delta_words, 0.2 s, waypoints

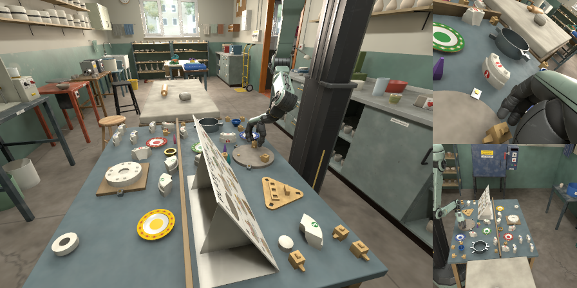R 188 451 848, -2 100 0, -51 -1 86, 45, tips 19 25 148, 31 88 149, 8 90 150, -13 49 73. Base. Camera 501, 0 48 88, 100 1 0

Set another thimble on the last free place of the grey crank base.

R left 6 up 26 near 3 tipaway 0 open 3t500498500i500502500m500500500r500500506 B500500500
